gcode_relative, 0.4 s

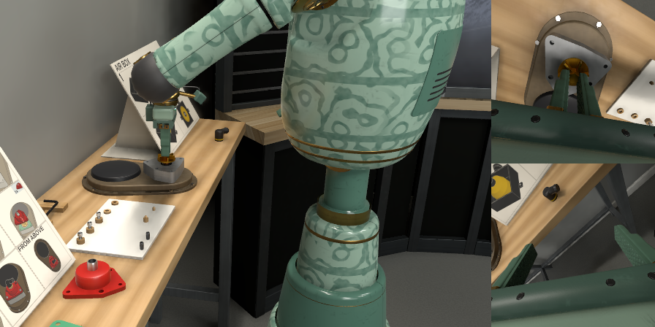R 324 -306 954, 73 29 -62, 4 -92 -39, 110. L 423 146 949, 0 0 -100, -58 81 0, 13. Base. Camera -426 1113 1422, 50 -79 -37, -84 -55 4

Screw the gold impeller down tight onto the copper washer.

T2 G91 G1 X-0.8 Y0.0 Z-2.6 A0.0 B0.0 C-11.5 S0.5
